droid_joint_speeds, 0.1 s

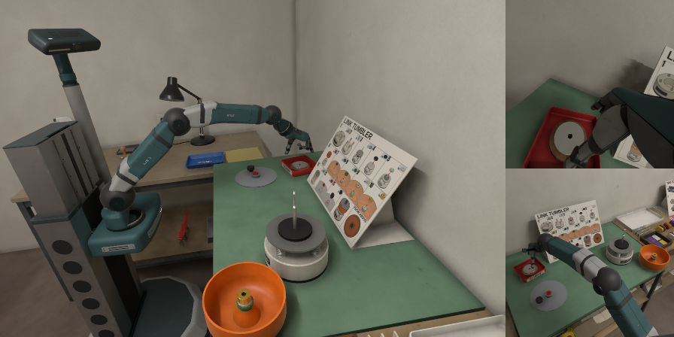R joints -16 42 60 38 29, 769 231 95, 4 31 -95, 99 -12 0, 67, tips 15 -9 124, 15 102 125, 6 44 74. Torso joints 413. Camera 519 -873 575, 3 90 -44, 99 -7 -8

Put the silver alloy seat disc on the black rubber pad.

[-0.04, 0.12, 0.01, -0.14, 0.00, 0.30, 0.000, 0.000, 0.000, 0.000, 0.000, 0.000, 0.000, 0.000, 0.000, 0.000]
